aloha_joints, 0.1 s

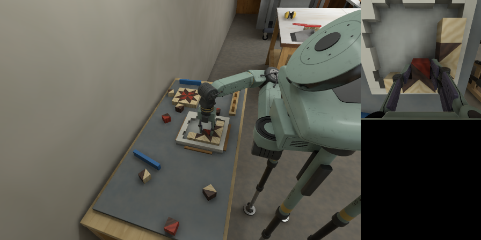R joints 101 107 -66 135 -61 94 138, 488 -140 918, -1 0 -100, -99 15 1, 46. Torso joints 585. Base. Camera 457 563 1647, 17 -72 -68, -98 -17 -7
[1.766, 1.862, -1.149, 2.362, -1.063, 1.647, 2.400, 0.38, 0.585, 0.000, 0.000, 0.000]

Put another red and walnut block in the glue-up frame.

[1.760, 1.875, -1.102, 2.331, -1.022, 1.681, 2.353, 0.45, 0.585, 0.000, 0.000, 0.000]
